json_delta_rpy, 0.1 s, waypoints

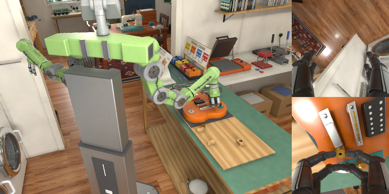R 474 -530 83, 5 -13 -99, 95 33 0, 19, tips 18 -17 130, 18 18 130, -18 6 130, -18 -5 130. L 332 792 304, 49 23 -84, -87 19 -45, 126, tips 18 74 147, 18 -74 147, -18 -74 147, -18 74 147. Base. Camera -885 -552 966, 79 31 -52, 33 -94 -5

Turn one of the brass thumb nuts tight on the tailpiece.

{"right": {"position": {"x": -3.9, "y": -2.0, "z": -1.0}, "rotation": {"roll": -0.4, "pitch": 0.1, "yaw": -15.6}, "grip": 0.03, "thumb": {"thumb_x": 0.6, "thumb_y": 13.5, "thumb_z": -8.2}, "index": {"index_x": 0.0, "index_y": -22.3, "index_z": -13.5}, "middle": {"middle_x": 0.0, "middle_y": -20.0, "middle_z": -14.4}, "ring": {"ring_x": 0.0, "ring_y": 19.1, "ring_z": -14.2}}, "left": {"position": {"x": 0.2, "y": -0.7, "z": 0.4}}, "base": {"forward": 0.1, "left": -0.1, "turn_left": 0.0}}
